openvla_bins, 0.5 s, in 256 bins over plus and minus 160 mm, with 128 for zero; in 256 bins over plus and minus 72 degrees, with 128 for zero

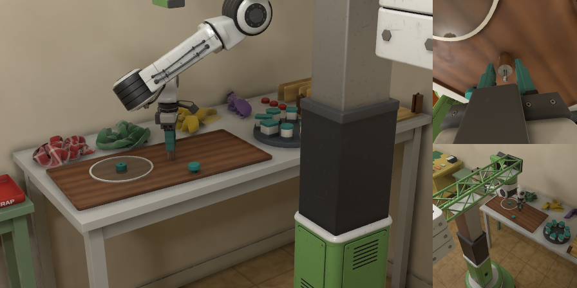R -154 2 2052, 3 93 37, 4 -37 93, 38. Base. Camera 810, -3 -93 -37

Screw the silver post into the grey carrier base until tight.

128 143 134 128 127 128 38 128 128 128
